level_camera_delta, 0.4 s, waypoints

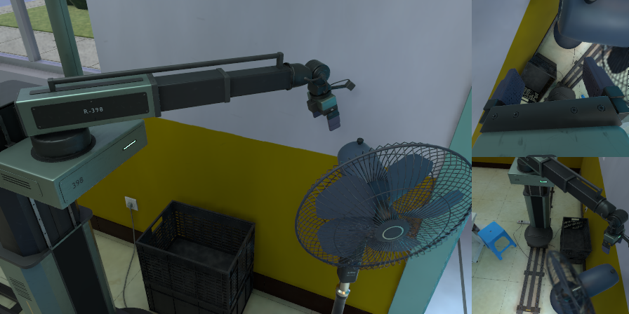R 309 561 1117, 32 94 11, 34 0 -94, 94. Base. Camera 1782, 0 54 84, 100 0 0

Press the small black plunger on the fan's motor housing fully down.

done
